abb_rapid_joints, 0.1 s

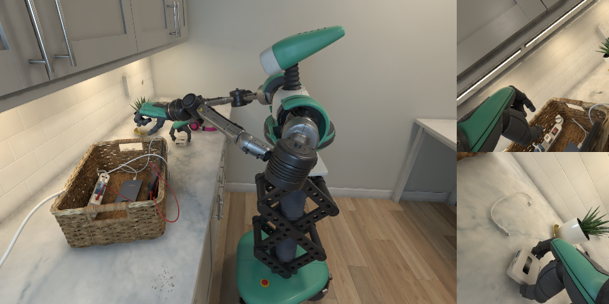R joints 71 45 -69 111 37 -90 57, 532 -166 938, -1 -20 -98, 100 -4 0, 54, tips 15 11 125, 24 80 125, 6 80 126, -10 43 56, -22 42 51. L joints 114 79 -93 124 55 -40 48, 555 229 1164, 55 -15 -82, -79 23 -57, 17, tips 15 -24 125, 15 -69 125, 6 -44 74, -10 -40 66, -22 -39 59. Torso joints 258. Base. Camera 236 1007 1494, 4 -88 -47, -100 -5 1
T_ROB_R: MoveAbsJ [70.9,45.3,-68.7,111.4,37.0,-90.2,57.1], vmax, fine, tool0;
T_ROB_R: g_MoveTo 53.9;
T_ROB_R: Set_thumb [15.2,11.1,124.5];
T_ROB_R: Set_index [23.8,79.9,125.5];
T_ROB_R: Set_middle [5.8,80.2,125.6];
T_ROB_R: Set_ring [-10.4,43.0,55.6];
T_ROB_R: Set_little [-22.1,42.2,50.8];
T_ROB_L: MoveAbsJ [114.0,79.5,-92.9,123.5,55.0,-40.5,47.6], vmax, fine, tool0;
T_ROB_L: g_MoveTo 16.7;
T_ROB_L: Set_thumb [14.8,-24.5,124.7];
T_ROB_L: Set_index [15.4,-68.7,125.0];
T_ROB_L: Set_middle [6.4,-43.6,74.0];
T_ROB_L: Set_ring [-9.8,-40.4,66.1];
T_ROB_L: Set_little [-21.6,-39.2,59.3];
Set_torso [258.1];
Set_base [0.0,0.0,0.0];

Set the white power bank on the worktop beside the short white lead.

T_ROB_R: MoveAbsJ [70.3,45.3,-69.1,111.2,36.3,-89.6,57.4], vmax, fine, tool0;
T_ROB_R: g_MoveTo 39.3;
T_ROB_R: Set_thumb [17.0,43.5,117.4];
T_ROB_R: Set_index [22.5,61.8,122.5];
T_ROB_R: Set_middle [5.3,65.1,122.2];
T_ROB_R: Set_ring [-10.1,42.5,55.7];
T_ROB_R: Set_little [-21.5,41.7,51.2];
T_ROB_L: MoveAbsJ [114.0,79.5,-92.9,123.6,55.0,-40.5,47.6], vmax, fine, tool0;
T_ROB_L: g_MoveTo 16.8;
T_ROB_L: Set_index [15.3,-68.9,125.0];
T_ROB_L: Set_middle [6.3,-44.0,74.1];
T_ROB_L: Set_ring [-9.8,-40.4,66.2];
T_ROB_L: Set_little [-21.4,-39.3,59.4];
